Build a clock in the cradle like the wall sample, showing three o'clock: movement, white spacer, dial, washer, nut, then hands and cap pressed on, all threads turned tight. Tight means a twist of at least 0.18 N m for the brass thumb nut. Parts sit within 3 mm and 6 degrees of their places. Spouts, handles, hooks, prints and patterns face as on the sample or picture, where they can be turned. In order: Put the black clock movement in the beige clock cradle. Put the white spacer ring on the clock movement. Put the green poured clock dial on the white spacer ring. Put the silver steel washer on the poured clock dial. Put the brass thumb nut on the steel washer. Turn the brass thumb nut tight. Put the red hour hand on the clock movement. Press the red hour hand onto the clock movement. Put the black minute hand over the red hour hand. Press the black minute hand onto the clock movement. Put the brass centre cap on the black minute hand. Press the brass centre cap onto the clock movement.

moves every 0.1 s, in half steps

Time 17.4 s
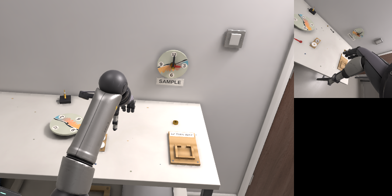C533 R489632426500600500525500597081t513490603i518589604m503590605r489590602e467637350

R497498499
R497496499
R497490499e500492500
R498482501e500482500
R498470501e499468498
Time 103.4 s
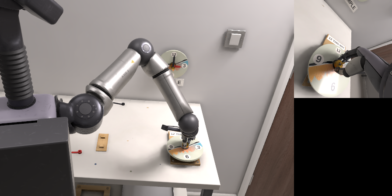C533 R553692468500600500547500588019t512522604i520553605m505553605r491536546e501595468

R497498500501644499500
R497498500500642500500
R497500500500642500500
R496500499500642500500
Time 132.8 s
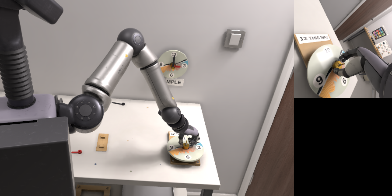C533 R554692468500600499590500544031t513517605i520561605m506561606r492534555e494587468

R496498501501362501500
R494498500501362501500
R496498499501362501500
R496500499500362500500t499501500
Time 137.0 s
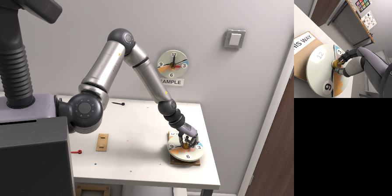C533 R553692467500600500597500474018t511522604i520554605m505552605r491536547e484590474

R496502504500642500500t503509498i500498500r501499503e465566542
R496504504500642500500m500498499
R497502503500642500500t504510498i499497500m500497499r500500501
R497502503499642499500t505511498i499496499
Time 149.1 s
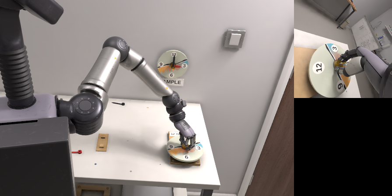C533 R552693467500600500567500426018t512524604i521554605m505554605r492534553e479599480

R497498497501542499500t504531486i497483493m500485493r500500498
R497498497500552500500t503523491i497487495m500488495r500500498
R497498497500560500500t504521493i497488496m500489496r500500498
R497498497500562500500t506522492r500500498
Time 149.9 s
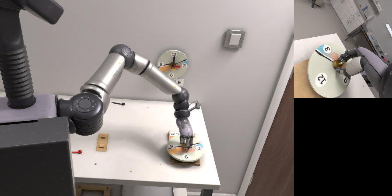C533 R552693467500600500522500402016t508524604i521553605m505552605r492535548e484606481

Rt511530487i496484494m499488494r500501499
Rt512531486i496483493m500487494
Rt513531486r500501499
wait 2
R499498499500512500500
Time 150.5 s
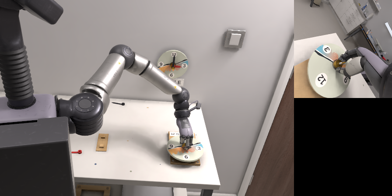C533 R552693467500600500521500402016t508524604i520553605m506552605r492536547e484606481

R499498499500524500500
R499498499500538500500t514531486
R499498499500548500500
R499498499500548500500
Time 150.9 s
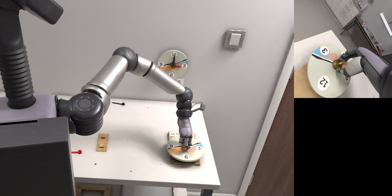C533 R552693467500600500502500400016t508524604i520553605m506552605r492536547e487608481

R499498499500542500500t516531485
R499498499500528500500
hold
R500498497501508499500
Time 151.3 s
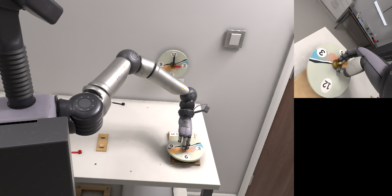C533 R552693467500600499487499401015t508525604i520553605m506552605r492536547e490610480

Rt517531485i497481492
hold
hold
Rt516531485i493480491m499491495
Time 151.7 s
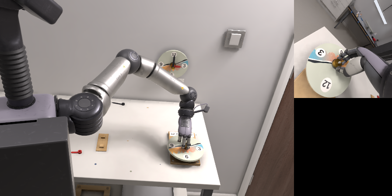C533 R552692467500600500486500401013t510525604i524553605m505548604r492536547e490610480

hold
hold
Rt514529485m500498499
Rt512527487i500480493m500499500
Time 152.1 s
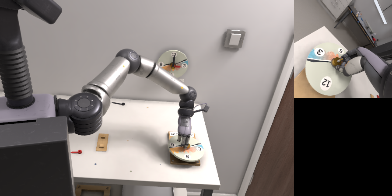C533 R551692468500600500485500401008t514527603i517554605m504542600r492536547e490610480

hold
Rt509521492i499485495
R509498494t502507498i497494498
R509494494t498500500i497501500m500502501
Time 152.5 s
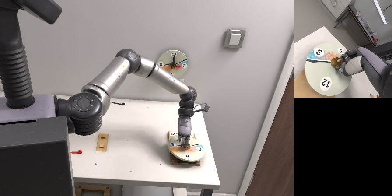C533 R551692467500600500485500401010t513526604i519555606m504541600r492536547e490610480

R506490494t500498500i499502500m500503501
R503484494t501498500i499503500m500505501
R499482496t502497500i499504500m500506501
R497482497t502490500i500510500m500517503r500499504
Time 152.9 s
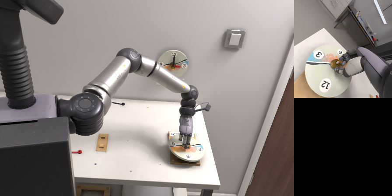C533 R552690467500600500485500401019t513521604i517559606m504547601r492536547e490609479

Rt501489500i501507500m501516504r500498505
R499492499t500493500i502504499m501513503r500498506
Rt499498500m501507501r500499505
Rt499501500m500504501
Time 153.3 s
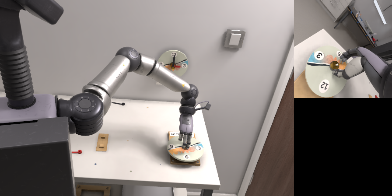C533 R552689467500600500485500401038t513513604i519565605m505563605r492534554e490608479

Ri501500500r500500502
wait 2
R497504500
R497512500
R497516500
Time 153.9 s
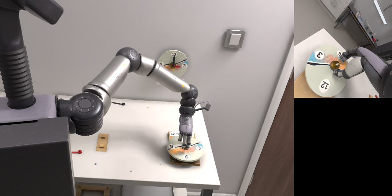C533 R552690467500600500485500401038t513514604i520565605m505565605r492534555e490608480

R499518499
R499512499
hold
hold
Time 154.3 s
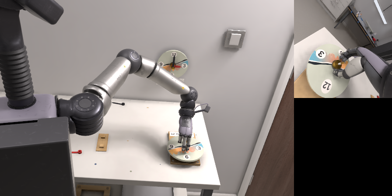C533 R552692467500600500485500401038t513514604i520565605m505565605r492534555e490610480

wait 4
R499498499500498500500t500503500i500499500m500499500
R499498499500492500500t501513498i499494499m500494498r500500499
R499498499500476500500t500503500i500499500m500498500r500500501
R499498499500456500500t501513497i499493499m500493498r500500499
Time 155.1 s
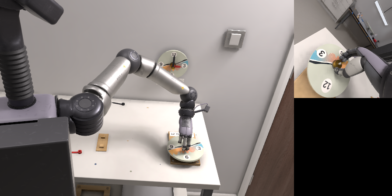C533 R552692467500600500490500401028t513520604i519561605m505561604r492534555e490609480

R499500499500430500500t502522493i499489498m500489497r500500497
R499500499500408500500t502524492i499488497m500489496r500500497
R499500496500394500500t499493502i501504501m500505502r500500502e450456503
R499500496499386499500t498490502m500507502r500500503
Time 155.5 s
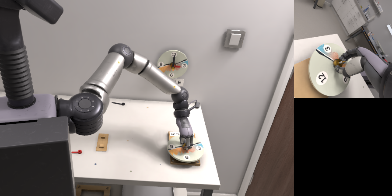C533 R552692467500600500532500405020t514524603i519558604m505555603r492534553e482605481

R500500497499384499500t497489502i501505502m500508503
R499500499500386500500t498495501i500502501m500503501
R499498501500400500500t500501500m500499500
R496498501500418500500i500499499
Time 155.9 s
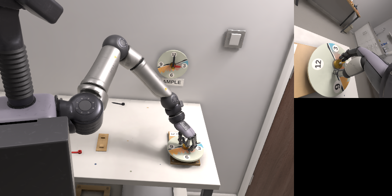C533 R552693467500600500581500441034t512515605i520562606m505562606r492534555e479596479

R497498500500446500500
hold
R499498501
hold
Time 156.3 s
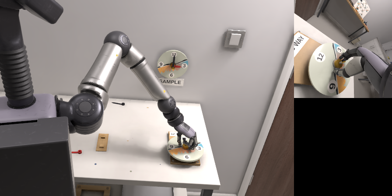C533 R552693467500600500592500462031t513517605i520561605m505561605r492534555e481593477

hold
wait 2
R501498499501504499500t500505500i500497500m500496500
R501498499501506499500t500506500i500496500m500495500
R501498499500506500500i500496500m500495500
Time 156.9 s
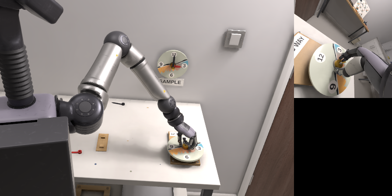C533 R553693467500600500592500461025t513521605i520559605m505558605r492534555e480593478

R501498499500506500500t500505500i500496500m500495500
R501498499500506500500t500500499i500496501m500495500
R500498500500506500500i500496500m500500499
R499500499500508500500t501509498i499498499m500497498
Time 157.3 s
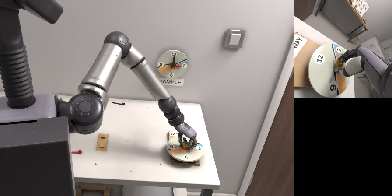C533 R553693467500600500591500458022t512521605i520555606m505554606r492534555e480594478

R497500500500512500500t502523493i499493497m500492496r500500498
R497498500500520500500t504532488i498488496m499486495
R499498499500532500500t504531487i498487495m499486494r500500497
R499498499500548500500t505531486i498486495m499485493
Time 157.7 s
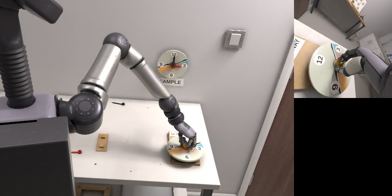C533 R553693467500600500586500449017t511525604i520555605m505554605r492534553e479595479

R499498499500560500500t506532485i498485494r500500498e496530513
R499498499499560499500t508532485i498485495m500485493r500500498
R499498496499552499500m500484493r500500498
R499498496500534500500
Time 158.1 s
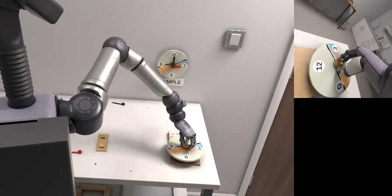C533 R553693467500600500567500426016t507525604i521553605m505554605r492534551e479600481

R499498496500520500500t512532485i497487495r500500498
hold
Rt514532485m500484492r500501498
hold
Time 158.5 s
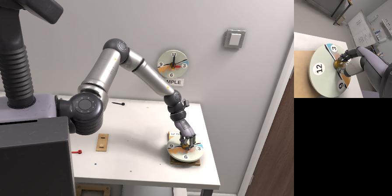C533 R553693467500600500561500420016t506525604i521553604m504554605r492534549e479601481

Rt515532485
hold
Rt516533484i496487495r500501499
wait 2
R500498497500508500500
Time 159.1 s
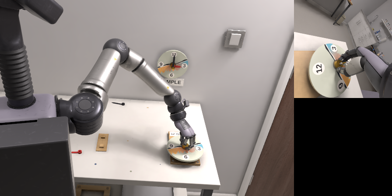C533 R553693467500600500561500420016t507525604i519554605m505554605r492536547e479601481

R500498497500518500500
R500498497500530500500t517533483r500501500
R500498497501540499500
R500498497501540499500
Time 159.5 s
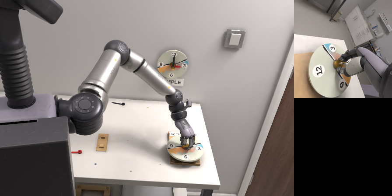C533 R552693467500600500550500414016t508525604i520555605m505553605r492536547e480603481

R500498497501534499500t517533483i498484494
R503500500500522500500t515530485i498481493m500490496
Rt513526487
R507504499500506500500
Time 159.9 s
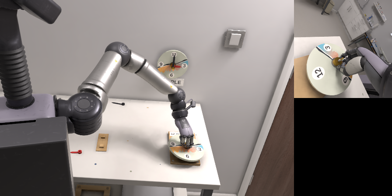C533 R552692467500600500537500407006t511530603i520557605m504540599r492537547e481605481

hold
hold
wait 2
R506504500500498500500t508514495i498489497
R506504500500492500500t501500500i500499500
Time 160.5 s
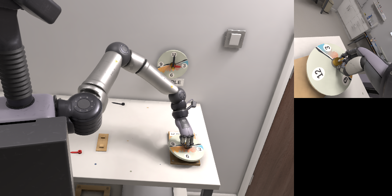C533 R552692467500600500536500407006t511529603i520557605m504539599r492537547e482605481

R506504500500474500500t500498500i500502500m500502500
R504504499501450499500t501498500i500503500m500504501
R506502500501420499500t501497500i500504500m500506502
R504502501500398500500t501491501i500507500m500516505r500499502
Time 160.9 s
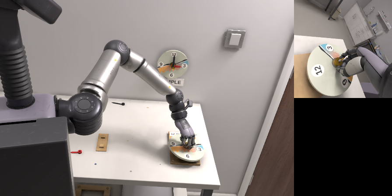C533 R552692467500600500555500416010t511526603i520560606m504538597r492537547e480602481

R504502501499396499500t501490501i500505499m501524507r500498505
R503504503499408499500t501489502i500501500m501529509r500498506
R504506501500438500500t500489502i500497500m502533510r500499505
R506508503500464500500t498487502i500495500m502536509r500499503
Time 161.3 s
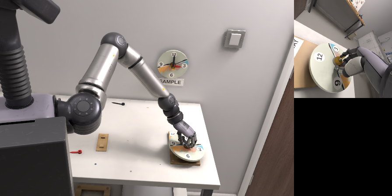C533 R552691467500600500588500452026t514520604i520565606m505552601r492534553e479595478

R506508503t498494501m503530505r500500502
Rt499502500i500499500m500498500
Rm499486499r500500501
Rt500504500m499484499
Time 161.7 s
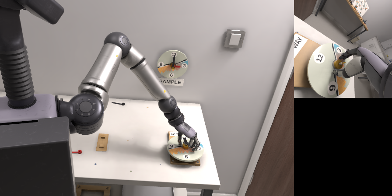C533 R553693467500600500591500459037t513515605i520561605m506569606r492534555e480594478

hold
hold
hold
hold
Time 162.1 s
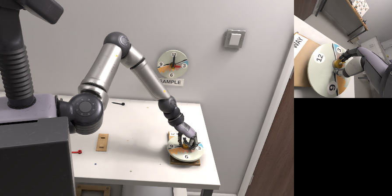C533 R553693467500600500591500459031t513517605i520561605m506561605r492534555e480594478

R500498500500508500500t500505500i500496500m500495500
R501498501500514500500t500506500i500495500
R501498501500516500500t500506500i500495500m500494500
Rt500501500i500495500m500494500
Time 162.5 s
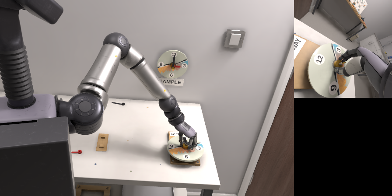C533 R553693467500600500588500453022t512521605i520556605m506555605r492534555e480595478

R500498500501508499500t500501499i500495500m500494500
R499498499501506499500i500494500m500499500
R497498500500508500500t502516496i499495498m499495497r500500499
R497498500500510500500t504529490i498491496m499490494r500500497
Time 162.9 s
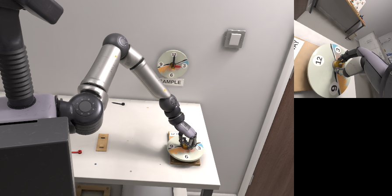C533 R553693467500600500586500450019t512522605i520554606m505553605r492534555e479596479

R497498500500518500500t504530489i498489495m499489494
R499498499500528500500t504525491m500490496
R499498499500540500500r500500498e501518507
R499498499500550500500r500500498
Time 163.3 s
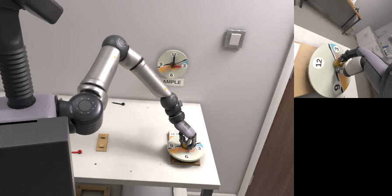C533 R553693467500600500578500437017t509524604i520554605m506553605r492534552e478598480

R499498499500550500500t507527489i498487495m499487494r500500498
R499498499500544500500t508529488i498486495r500500498
R499498499500530500500t510532486i497485495m499484493r500500498
Rt512533485m499484492r500500498
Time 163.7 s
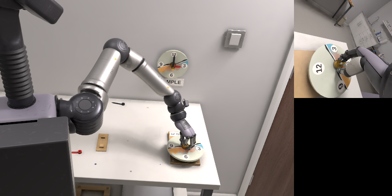C533 R553693467500600500562500421016t506524604i521552605m506553605r492534549e479601481

Ri496486494r500501498
Rt514533485
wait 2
Rt515533484i498485494r500501499
hold
Rt516533484
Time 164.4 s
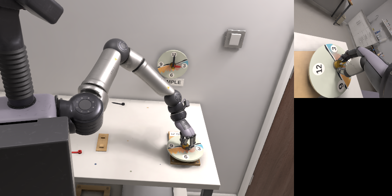C533 R553693467500600500561500421016t506525604i519553605m505553605r492536547e479601481

hold
hold
R500498497500508500500
R501498499500518500500t516533484
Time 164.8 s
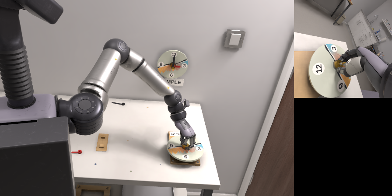C533 R553693467500600500560500420016t507524604i520553605m505553605r492536547e479601481

R501498499500530500500
R499498499501540499500
R499498499501540499500
R500498500501536499500
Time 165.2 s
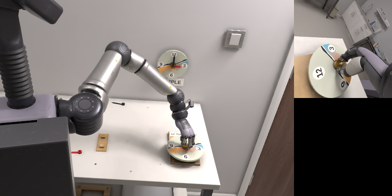C533 R553693467500600500544500410016t507524604i520553605m505553605r492536547e481604481

R500498500500524500500t518533483i497483493
R500498500500514500500
hold
hold
Rt519534483
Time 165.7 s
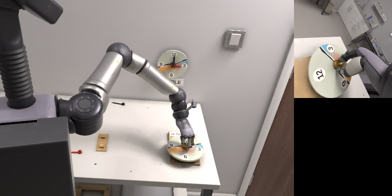C533 R553693467500600500537500407016t507524604i519553605m505553605r492536547e482605481

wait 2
R500498500500508500500
R500498500500512500500
R501498499500516500500
R501498499501516499500
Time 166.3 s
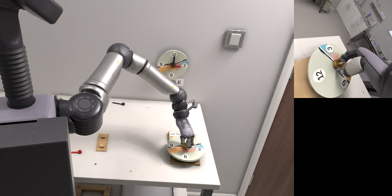C533 R552693467500600500533500406016t508524604i519554605m504552605r492536547e482605481

hold
hold
hold
hold
